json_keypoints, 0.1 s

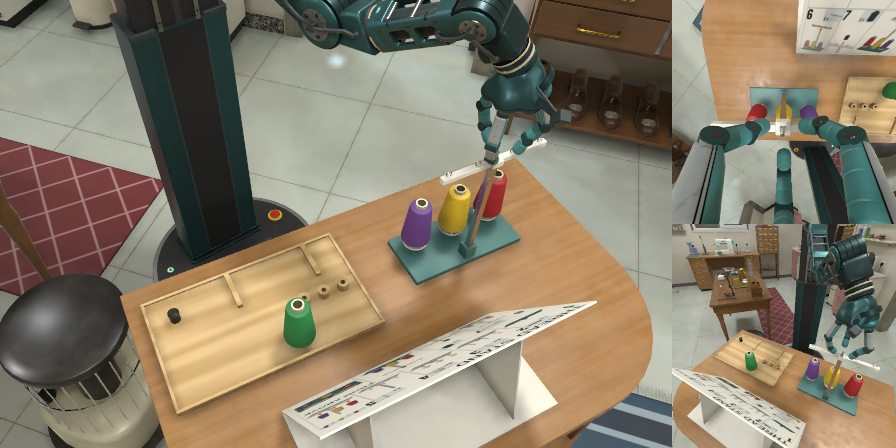R 666 213 306, 4 0 -100, -62 -79 -2, 39, tips 0 -27 152, 25 14 152, -24 14 153. Camera 1064 -415 950, -50 38 -77, 59 81 1
{"arm": {"points": [662.0, 212.8, 426.3, 684.6, 236.4, 307.1, 647.9, 189.7, 305.7], "thumb": [0.0, -27.4, 152.4], "index": [24.6, 14.2, 152.1], "middle": [-24.5, 14.1, 152.8]}}

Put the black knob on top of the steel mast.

{"arm": {"points": [649.2, 196.0, 466.7, 681.7, 218.2, 349.7, 645.3, 172.9, 345.5], "thumb": [0.0, -26.4, 151.9], "index": [23.5, 13.7, 152.1], "middle": [-22.9, 13.1, 152.2]}}
